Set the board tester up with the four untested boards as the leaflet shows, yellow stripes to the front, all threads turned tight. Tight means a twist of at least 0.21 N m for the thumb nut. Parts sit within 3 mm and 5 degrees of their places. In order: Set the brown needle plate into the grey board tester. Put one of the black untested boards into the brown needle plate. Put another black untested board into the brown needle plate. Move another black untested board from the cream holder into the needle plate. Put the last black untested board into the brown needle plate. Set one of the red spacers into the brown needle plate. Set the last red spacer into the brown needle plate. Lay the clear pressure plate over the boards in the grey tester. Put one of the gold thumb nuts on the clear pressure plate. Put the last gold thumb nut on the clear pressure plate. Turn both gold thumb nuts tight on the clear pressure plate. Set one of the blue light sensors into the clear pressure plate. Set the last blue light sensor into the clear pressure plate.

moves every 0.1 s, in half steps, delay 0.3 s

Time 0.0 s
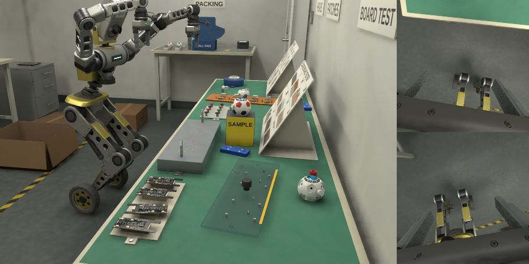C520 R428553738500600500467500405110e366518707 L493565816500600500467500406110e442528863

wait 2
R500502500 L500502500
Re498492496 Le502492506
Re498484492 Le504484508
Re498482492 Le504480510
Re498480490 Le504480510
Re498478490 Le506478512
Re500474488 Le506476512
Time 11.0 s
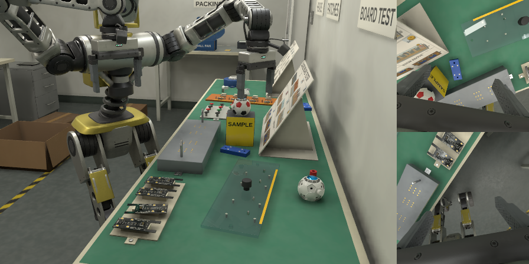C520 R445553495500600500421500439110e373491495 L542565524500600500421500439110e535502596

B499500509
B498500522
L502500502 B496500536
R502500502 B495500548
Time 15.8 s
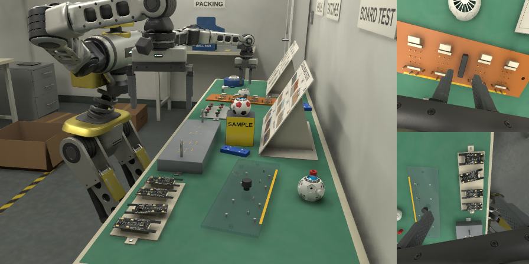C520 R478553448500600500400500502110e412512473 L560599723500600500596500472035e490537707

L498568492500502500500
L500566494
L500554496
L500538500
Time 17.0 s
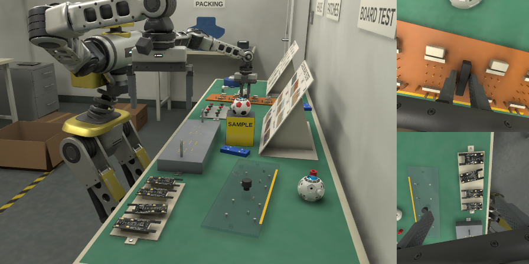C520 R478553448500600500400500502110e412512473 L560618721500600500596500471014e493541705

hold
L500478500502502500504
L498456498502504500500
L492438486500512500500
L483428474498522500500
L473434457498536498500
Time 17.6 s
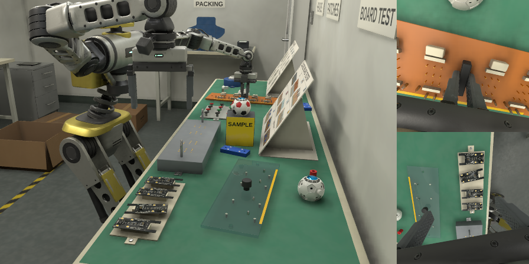C520 R478553448500600500400500502110e412512473 L560615721500600501595501469014e493540705

L463448445500550498500
L458456437500556500500
L456456433498560500500
L456458431498562500500
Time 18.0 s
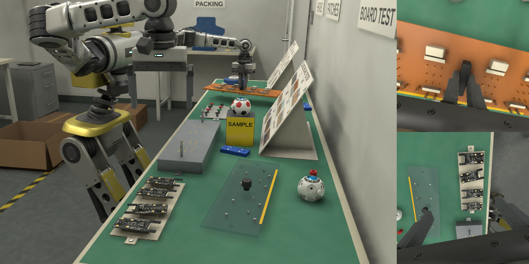C520 R478553448500600500400500502110e412512473 L555602714500600500586500449014e485540710

L454458431500560500500
L454458431500560500500
L454458431500562502500
L456458431498562502500
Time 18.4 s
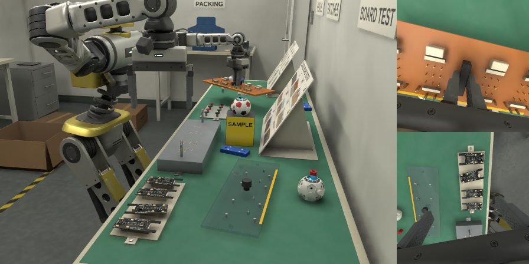C520 R478553448500600500400500502110e412512473 L546594699500600500554500416014e476543714

L456460429498558500500
L454464425498552500500
L454470419500542502500
L458480409500526502500
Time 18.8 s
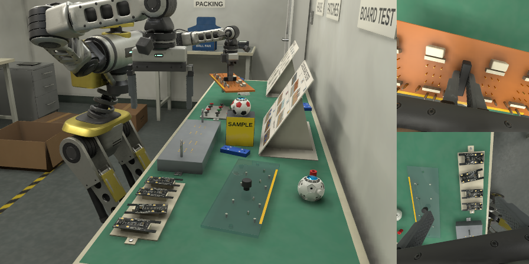C520 R478553448500600500400500502110e412512473 L536586684500600500509500400014e472544716

L459488401500514500500
L459492395498506500500
L459496393498502502500
L459496393e563466464
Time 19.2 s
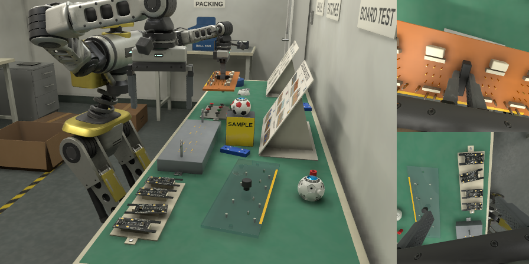C520 R478553448500600500400500502110e412512473 L527581666501600501482501402014e475542715

L459496391e571458454
L459496391e576452442
L457496391e576448430
L459496391
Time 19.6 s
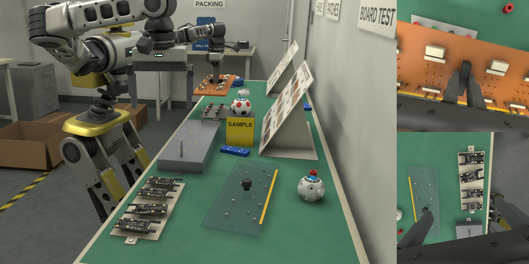C520 R478553448500600500400500502110e412512473 L518581643501600501480501402014e487537709

L461498391
L465500389
L469500389e555462381
L475502387e545472377
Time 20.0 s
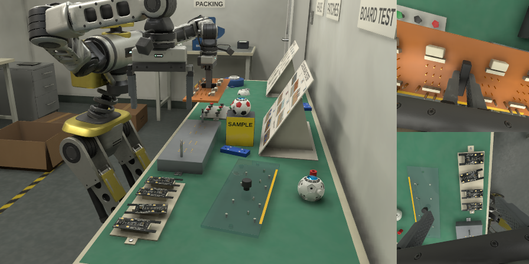C520 R478553448500600500400500502110e412512473 L508581616501600501480501402014e507524688

L479506385e535482375
R500500500 L483508384e523488375
L483506384e513494378
L483506384e503500382
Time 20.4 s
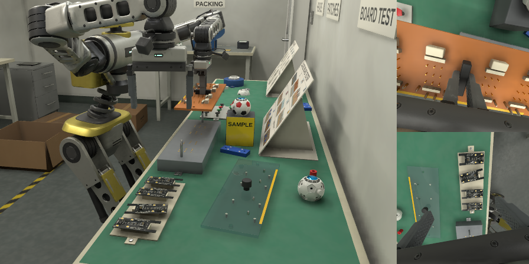C520 R478553448500600500400500502110e412512473 L503582596500600501480501402014e516519669

L483506388e495508388
L485510398e489510402
L488514414e486510420
L491516442e489512446
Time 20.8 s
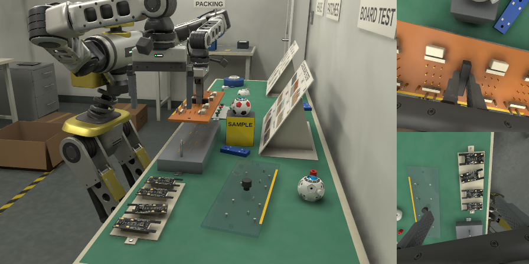C520 R478554448500600500400500502110e412512473 L500585568500600501480501402014e519518636

L495512466e493510468
L498506484e496506484
Le498498496
hold
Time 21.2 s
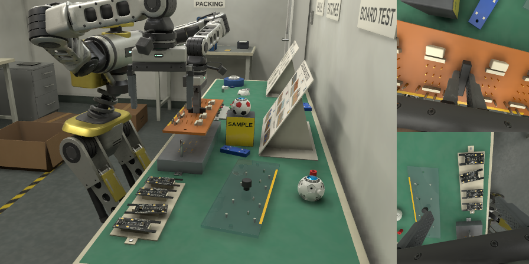C520 R478553448500600500400500502110e412512473 L498588555500600501480501402014e518520624

hold
L492502500
L486510502
L484514504
